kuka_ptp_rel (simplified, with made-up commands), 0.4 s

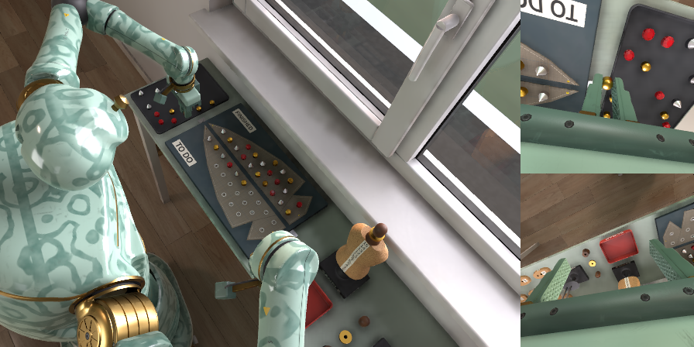R joints 147 71 -103 130 -106 130 -166, 342 -298 1094, 0 0 -100, 0 100 0, 110. L joints 110 74 -115 122 109 -90 86, 404 349 849, -1 2 -100, -18 98 2, 15. Torso joints 257. Base. Camera 202 -416 1847, 27 42 -87, 90 -44 7

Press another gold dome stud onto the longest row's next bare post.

R: PTP_REL {A1 -0.07, A2 0.02, A3 -0.03, A4 0.02, A5 -0.02, A6 -0.08, A7 0.03}
L: PTP_REL {A1 -1.14, A2 -18.06, A3 0.94, A4 -1.68, A5 0.20, A6 2.95, A7 14.83}
L: GRIP(0.0)
